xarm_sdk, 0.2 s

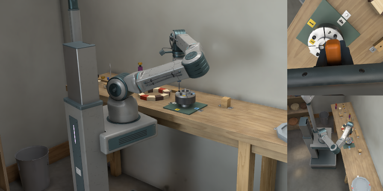R 411 -13 151, -1 1 -100, 53 85 0, 17. Base. Camera -892 -1448 720, 57 76 -32, 79 -61 -4
arm.set_servo_cartesian([411.4, -12.5, 150.9, 179.8, -0.7, 147.7])
arm.set_gripper_position(134)
base.move(0.0, 0.0, 0.0)

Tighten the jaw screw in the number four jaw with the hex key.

arm.set_servo_cartesian([411.8, -14.7, 149.8, 179.8, -0.7, 175.2])
arm.set_gripper_position(0)
